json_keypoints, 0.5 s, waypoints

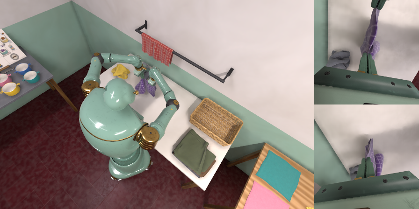R 511 94 228, 18 14 -97, -98 0 -18, 2. L 506 221 225, 16 -13 -98, -99 0 -16, 2. Base. Camera -155 -414 1288, 43 29 -86, 64 -77 6
{"right": {"points": [489.5, 76.9, 344.5, 521.6, 93.6, 229.6, 500.0, 93.6, 225.6]}, "left": {"points": [486.9, 237.0, 342.0, 495.7, 221.2, 222.9, 517.2, 221.1, 226.5]}, "base": [0.0, 0.0, 0.000]}

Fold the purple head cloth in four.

{"right": {"points": [490.7, 40.5, 313.9, 524.4, 57.6, 199.6, 504.8, 57.8, 195.6]}, "left": {"points": [487.8, 201.4, 311.4, 500.3, 185.3, 192.8, 520.0, 185.2, 196.5]}, "base": [0.0, 0.2, 0.000]}
